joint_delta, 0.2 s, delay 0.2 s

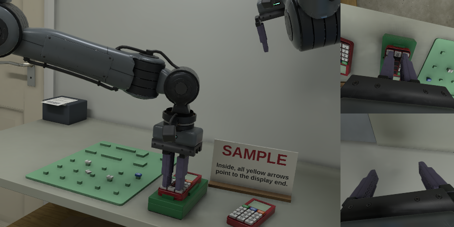R joints 30 8 -24 93 -13 -108 22, 595 -187 364, 30 -30 -91, -11 93 -34, 94. L joints -1 5 -56 86 -14 -81 71, 233 -48 64, 0 0 -100, 0 100 0, 19. Torso joints 785. Base. Camera -502 -337 406, 90 38 -24, 40 -91 8

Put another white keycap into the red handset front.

L497502502508499495499501 B500500500
